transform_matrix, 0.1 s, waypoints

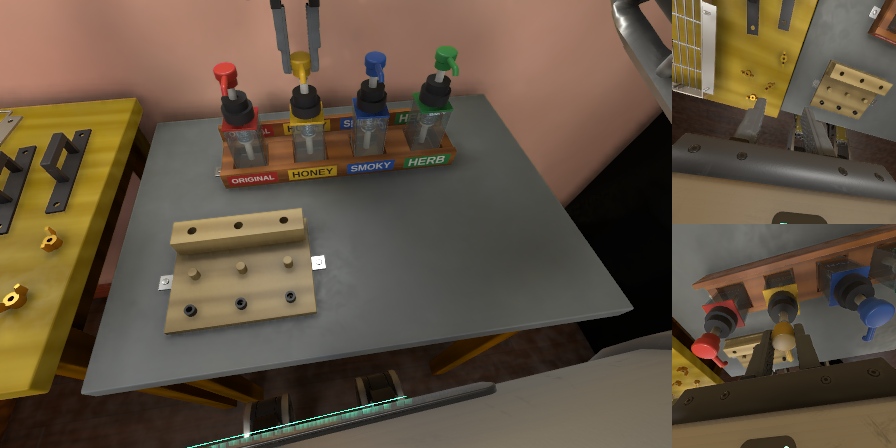R 522 -49 992, -20 1 -98, -6 -100 0, 26. L 346 300 1072, 0 0 -100, 3 -100 0, 45. Base. Head -11 56. Camera 105 -14 1212, 55 -11 -83, -20 -98 0
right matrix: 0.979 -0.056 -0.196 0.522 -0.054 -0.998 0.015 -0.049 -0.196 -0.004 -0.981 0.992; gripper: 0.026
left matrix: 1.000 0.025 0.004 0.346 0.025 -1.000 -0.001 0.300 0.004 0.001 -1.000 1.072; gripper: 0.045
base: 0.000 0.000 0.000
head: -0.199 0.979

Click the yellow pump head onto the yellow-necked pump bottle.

right matrix: 0.977 -0.053 -0.205 0.522 -0.052 -0.999 0.008 -0.049 -0.205 0.003 -0.979 0.984; gripper: 0.000
left matrix: 0.999 0.040 -0.004 0.350 0.040 -0.999 0.002 0.301 -0.004 -0.002 -1.000 1.073
base: -0.001 0.000 0.000
